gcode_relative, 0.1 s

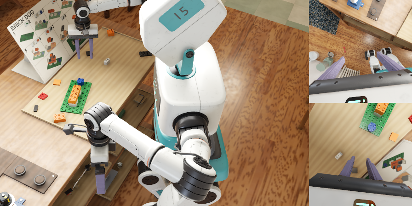R 424 -482 72, 0 1 -100, 100 5 0, 46. L 337 283 269, 0 0 -100, 0 -100 0, 128. Base. Camera 300 973 1338, -10 -67 -74, -99 8 7

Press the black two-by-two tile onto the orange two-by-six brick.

T1 G91 G1 X-3.3 Y-19.5 Z-2.3 A0.0 B0.0 C1.9 S46.3
